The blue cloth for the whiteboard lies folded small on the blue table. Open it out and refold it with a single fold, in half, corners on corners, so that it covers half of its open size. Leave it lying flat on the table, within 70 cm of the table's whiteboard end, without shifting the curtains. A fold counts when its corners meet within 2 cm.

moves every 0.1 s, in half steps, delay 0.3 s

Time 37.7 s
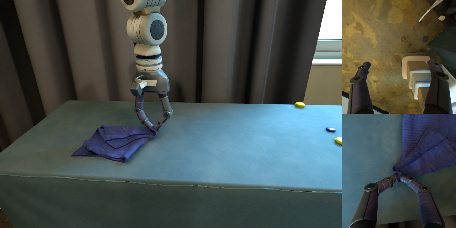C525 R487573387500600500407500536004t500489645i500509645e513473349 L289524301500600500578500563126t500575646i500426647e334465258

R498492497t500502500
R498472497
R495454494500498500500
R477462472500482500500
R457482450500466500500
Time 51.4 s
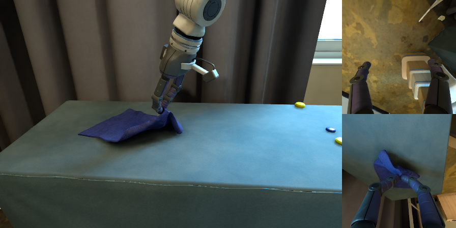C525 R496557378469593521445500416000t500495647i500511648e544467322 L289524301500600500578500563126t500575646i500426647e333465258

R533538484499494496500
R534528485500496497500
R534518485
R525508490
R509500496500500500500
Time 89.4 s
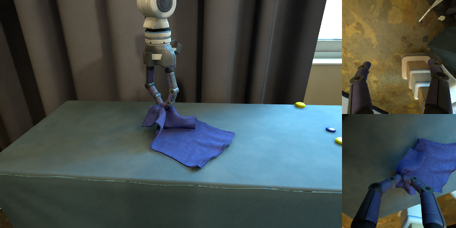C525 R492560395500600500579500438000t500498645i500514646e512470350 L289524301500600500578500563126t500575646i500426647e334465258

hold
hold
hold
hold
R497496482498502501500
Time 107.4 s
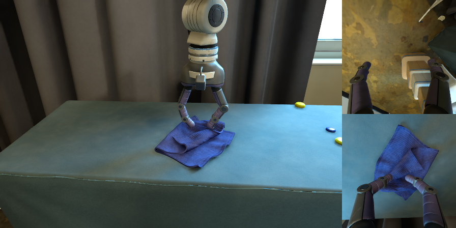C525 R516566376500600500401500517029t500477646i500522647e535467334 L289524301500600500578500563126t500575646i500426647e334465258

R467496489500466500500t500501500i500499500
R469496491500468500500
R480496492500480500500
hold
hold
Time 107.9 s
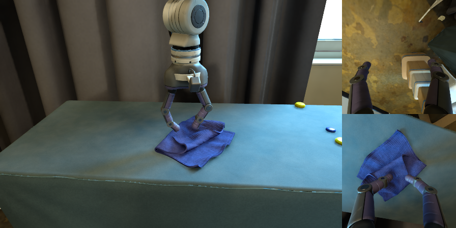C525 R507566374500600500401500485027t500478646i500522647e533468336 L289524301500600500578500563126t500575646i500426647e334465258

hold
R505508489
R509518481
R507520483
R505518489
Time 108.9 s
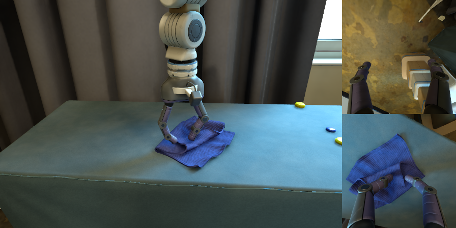C525 R506572371500600500403500477026t500479646i500521647e533470336 L289524301500600500578500563126t500575646i500426647e334465258

R502496496t500504501i500494500
R506496498
R507498500t500505500i500494500
R507498500t500506500i500494500
R506496498t500506500i500494500
R506496498t500506500i500494500
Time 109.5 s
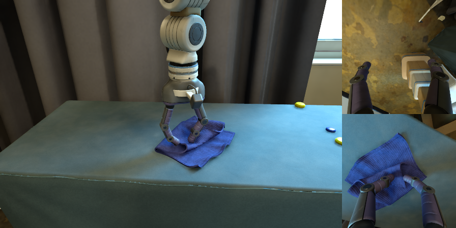C525 R506573371500600500403500476018t500482647i500516647e532470336 L289524301500600500578500563126t500575646i500426647e334465258

Rt500506500i500494500
Rt500506500i500494500
R500496497t500506499i500494499
Rt500507499i500492499
Rt500504498i500495498
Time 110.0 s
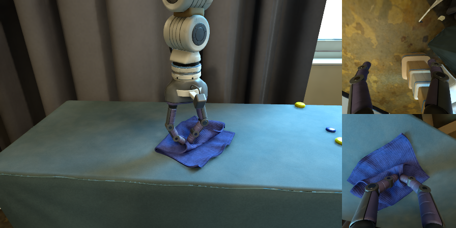C525 R508574371500600500403500477002t500490647i500509647e533470336 L289524301500600500578500563126t500575646i500426647e334465258

Rt500517492i500477488
Rt500529483i500460473
R500494497t500536475i500452461
R499486496500508500500
R500476493500514500500
R500472493500518500500
R500474493500518500500
R500482493500512500500
hold
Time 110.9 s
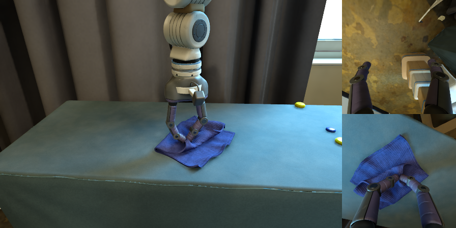C525 R508571371500600500402500482000t500493647i500508648e534469335 L289524301500600500578500563126t500575646i500426647e334465258

R499496498
hold
hold
R497488490500526500500
R496478484500552500500
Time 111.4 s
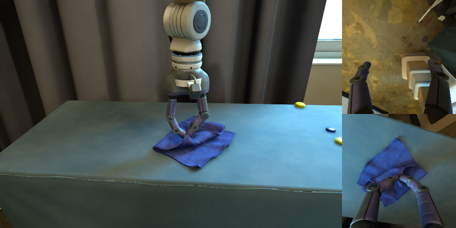C525 R508568370500600500400500490000t500493647i500508648e535467334 L289524301500600500578500563126t500575646i500426647e334465258

R496474484500564500500
R497478482500564500500
R499484481500564500500
R499492481500564500500
R500494483500566500500
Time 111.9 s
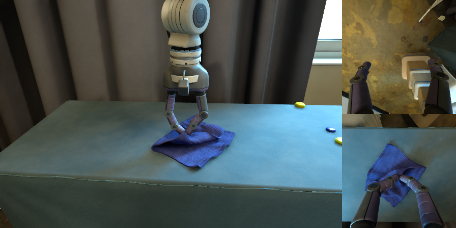C525 R507565368500600500402500520000t500493647i500508648e536466333 L289524301500600500578500563126t500575646i500426647e334465258

R502496482498564501500
R502498482500564500500
R503500480500566500500
R504504482500564500500
R506508484500562500500
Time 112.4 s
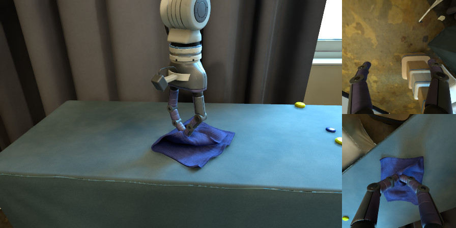C525 R507563364500600500430500571000t500493647i500508648e538464331 L289524301500600500578500563126t500575646i500426647e334465258

R506512484500564500500
R506514484501566502500
R507520485501564502500
R507520485500560500500
R503512490500538500500
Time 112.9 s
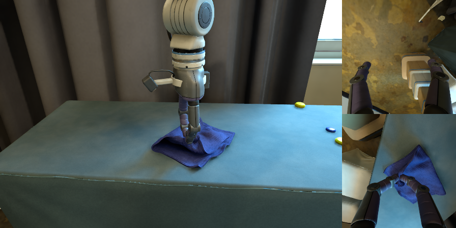C525 R508566360500600499482501598000t500493647i500508648e539463330 L289524301500600500578500563126t500575646i500426647e334465258

Rt500534476
hold
hold
R500504497502504499500
R499510496502508499500
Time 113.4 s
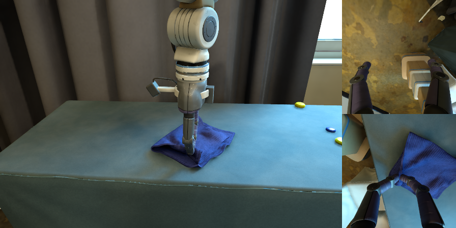C525 R509570358500600500523501597000t500493647i500508648e539463329 L289524301500600500578500563126t500575646i500426647e334465258

R501512494500510500500
R501512494500508500500
hold
R499500496500502500500
hold
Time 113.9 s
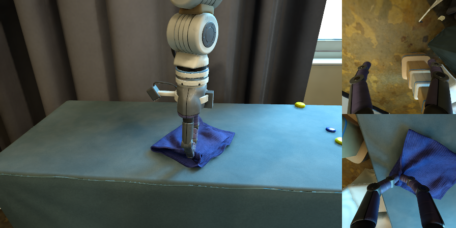C525 R509573357500600500528500596000t500493647i500508648e538464330 L289524301500600500578500563126t500575646i500426647e334465258

hold
Rt500534477i500453462
Rt500524485i500463475
Rt500504495i500489492
Rt500488499i500509498
Rt500487500i500513499
Rt500486501i500514501
Rt500494500i500508501
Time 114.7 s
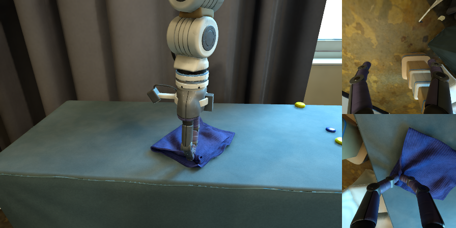C525 R509573357500600500530500595000t500492646i500508647e538465330 L289524301500600500578500563126t500575646i500426647e334465258

Rt500499500i500502500
R499494498t500502500
R499484498i500499500
R500472497
R502468496
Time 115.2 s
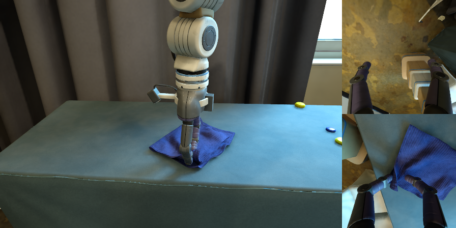C525 R509573357500600500530500595026t500478646i500521646e538465330 L289524301500600500578500563126t500575646i500426647e334465258

R502468499500494500500
R510476510500462500500
R517488520500426500500
R523492525500410500500
R523492525500408500500
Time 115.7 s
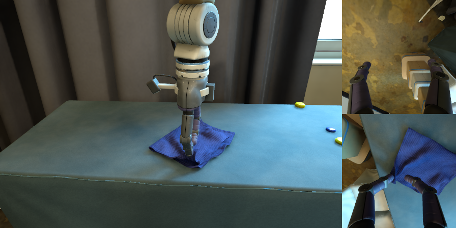C525 R509568357500600500528500596024t500480646i500520646e539462328 L289524301500600500578500563126t500575646i500426647e334465258

R525492524500406500500
R525492524500404500500
R523490525502404499500
R523492525502406499500
R524494527500408500500
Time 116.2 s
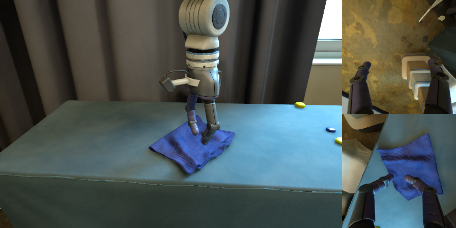C525 R515566364500600499453500588024t500480646i500520646e539461329 L289524301500600500578500563126t500575646i500426647e334465258

R523498528500406500500
R523500528502404499500
R523498528502404499500
R524498530500404500500
R524500530500408500500
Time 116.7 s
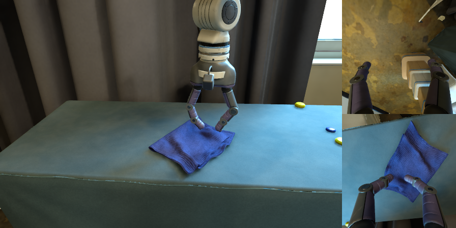C525 R522565372500600499402500522024t500480646i500520646e538463331 L289524301500600500578500563126t500575646i500426647e334465258

R525500529502406499500
R523498525502412499500
R512496513502446499500
R502496503502478499500
hold
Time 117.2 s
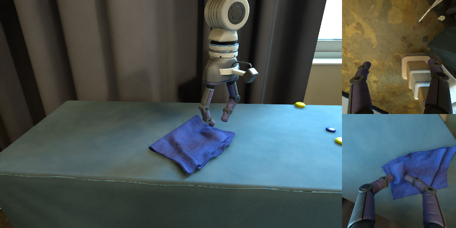C525 R528566380500600499421499439024t500480646i500520646e534468334 L289524301500600500578500563126t500575646i500426647e334465258

hold
R503512493498498501500
R503528488497496502500
R501532487497496502500
R501528487497496502500
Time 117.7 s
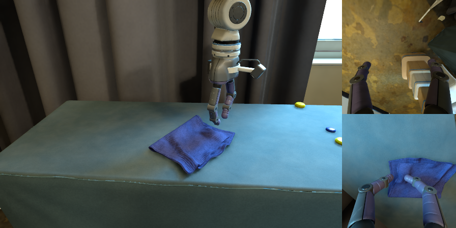C525 R530566383500600500438500421024t500480646i500520646e533469335 L289524301500600500578500563126t500575646i500426647e333465258

R501520492
R501514494
R499506496
hold
hold
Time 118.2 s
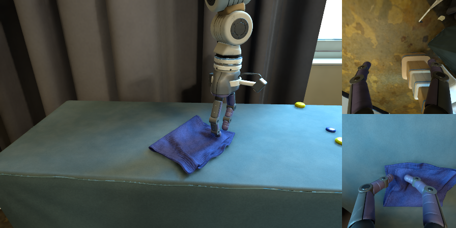C525 R530574381498600497441496419024t500480646i500520646e531474337 L289524301500600500578500563126t500575646i500426647e334465258

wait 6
Rt500504500i500496500
hold
Rt500504500i500496500
Rt500504500i500496500
Rt500504500i500496500
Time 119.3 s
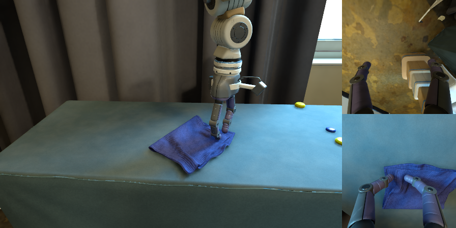C525 R530575381498600497441496419022t500481646i500519646e531474337 L289524301500600500578500563126t500575646i500426647e334465258

Rt500504500i500495500
Rt500504500i500495500
Rt500504500i500495500
Rt500505500i500495500
Rt500505500i500495500
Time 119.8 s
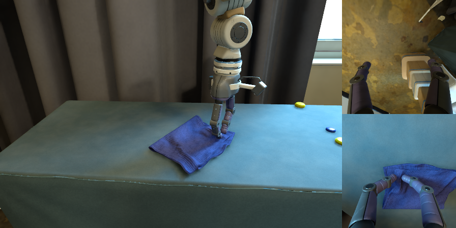C525 R530575381498600497441496419009t500487646i500513647e531474337 L289524301500600500578500563126t500575646i500426647e334465258

Rt500505500i500495500
Rt500505500i500493500
Rt500507499i500492499
Rt500513494i500482491
Rt500526485i500464477
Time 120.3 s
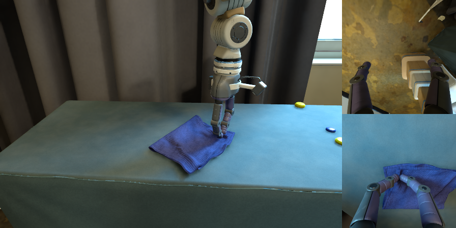C525 R530575381498600497441496419000t500492647i500509648e531474337 L289524301500600500578500563126t500575646i500426647e334465258

Rt500536475i500452460
Ri500451460
Rt500535475
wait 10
R500494497
R502488499
R503482500
R503478500
R502480499
hold
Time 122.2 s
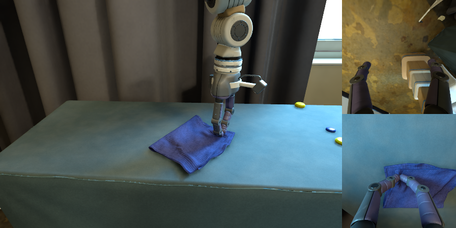C525 R530574381498600497441496419000t500494647i500508648e531474337 L289524301500600500578500563126t500575646i500426647e334465258

hold
hold
hold
R507498503
R513498508
R515500511
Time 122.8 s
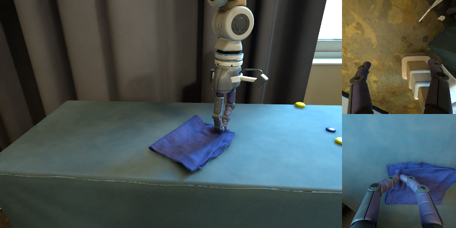C525 R531571382498600497441496419000t500494647i500508648e531473337 L289524301500600500578500563126t500575646i500426647e334465258

R514502509
R512504506
R508506504
R504504499
hold
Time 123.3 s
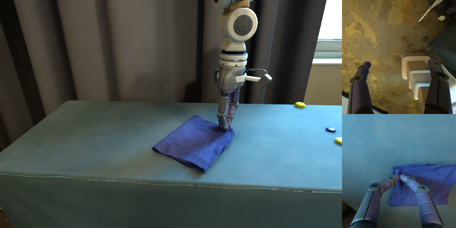C525 R534572385498600497441496419000t500494647i500508648e528476339 L289524301500600500578500563126t500575646i500426647e334465258

hold
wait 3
R498496494
hold
hold
hold
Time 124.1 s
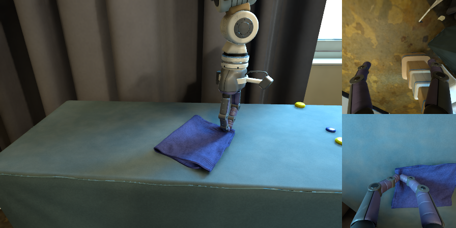C525 R535573386498600497441496419000t500494647i500508648e525478341 L289524301500600500578500563126t500575646i500426647e334465258

hold
hold
R498496494
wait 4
R494490495
R488486497
R485490496
R485498496
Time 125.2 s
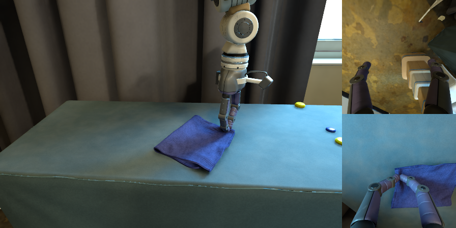C525 R535573385498600497441496419000t500494647i500508648e526478340 L289524301500600500578500563126t500575646i500426647e334465258

R491500494
hold
hold
hold
R504498495
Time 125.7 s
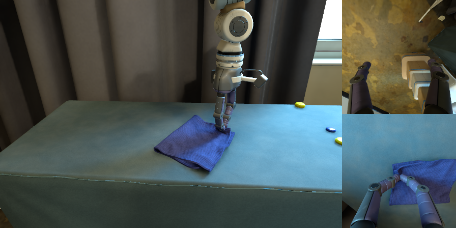C525 R532572385498600497441496419000t500494647i500508648e526477340 L289524301500600500578500563126t500575646i500426647e334465258

R509500496
R511502495
R511500495
hold
hold
hold
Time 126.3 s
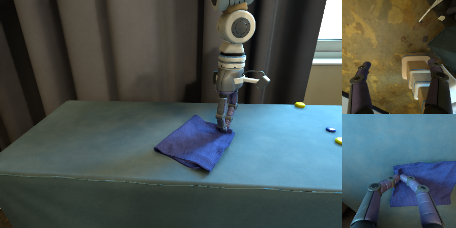C525 R534573385498600497441496419000t500494647i500508648e526478340 L289524301500600500578500563126t500575646i500426647e334465258

hold
Rt500530479i500456466
Rt500514490i500475484
Rt500496498i500499496
Rt500490500i500507499
Rt500490501i500508499
hold
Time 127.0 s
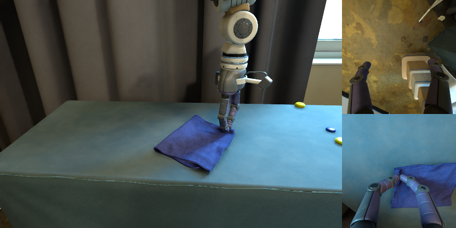C525 R535573385498600497441496419000t500494646i500508648e526478340 L289524301500600500578500563126t500575646i500426647e334465258

Rt500498500i500503500
hold
R499490496t500501500i500499500
R499476496
R498468494
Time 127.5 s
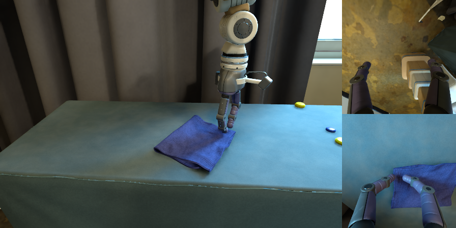C525 R535573385498600497441496419015t500484646i500516646e526478340 L289524301500600500578500563126t500575646i500426647e334465258

R498466494
R484474484500522500500
R459486470500556500500
R444492459502580499500
R438494456502588499500
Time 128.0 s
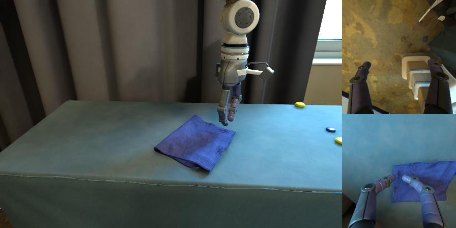C525 R534568385498600497439497421014t500484646i500515646e528475339 L289524301500600500578500563126t500575646i500426647e334465258

R437496457500588500500
R438496458500588500500
R439496460499588498500
R440496457499590498500
R439496460500588500500
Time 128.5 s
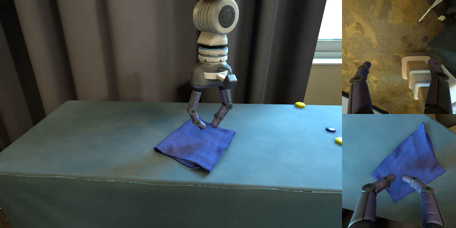C525 R519567376499600499402498480014t500484646i500515646e535466333 L289524301500600500578500563126t500575646i500426647e333465258

R442496460500586500500
R456498470500564500500
R479498485500530500500
hold
R500496497
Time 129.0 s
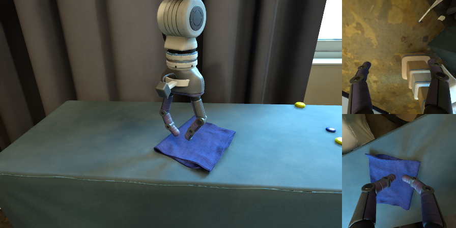C525 R504566365500600500417500556014t500484646i500515646e535466333 L289524301500600500578500563126t500575646i500426647e334465258

hold
R496504501
R488516504
R486522505
R491522504
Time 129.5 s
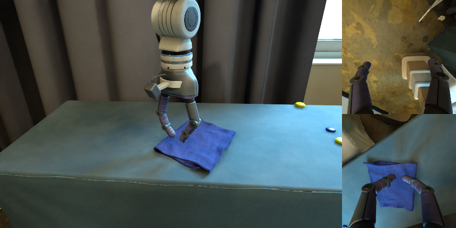C525 R502567365500600500422500562014t500484646i500515646e535466334 L289524301500600500578500563126t500575646i500426647e334465258

R496518501
R498516497
R499510496
hold
hold
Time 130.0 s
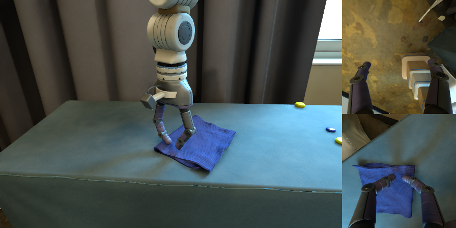C525 R500573366500600500422500562014t500484646i500515646e533471336 L289524301500600500578500563126t500575646i500426647e334465258

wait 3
R500498500
hold
hold
R499496498
R496496501
R492496503
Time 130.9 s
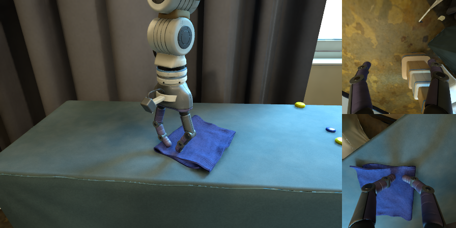C525 R500574367500600500422500562014t500484646i500515646e532473336 L289524301500600500578500563126t500575646i500426647e334465258

R489496505
R489496505
R490496507
R490496507
hold
hold
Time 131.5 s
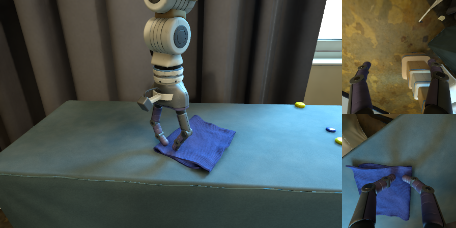C525 R498574368500600500421500562014t500484646i500515646e531474337 L289524301500600500578500563126t500575646i500426647e334465258

hold
R499480496500476500500t500495500i500506501
R503464493500450500500
R511470487500434500500i500505500
R519486479500426500500
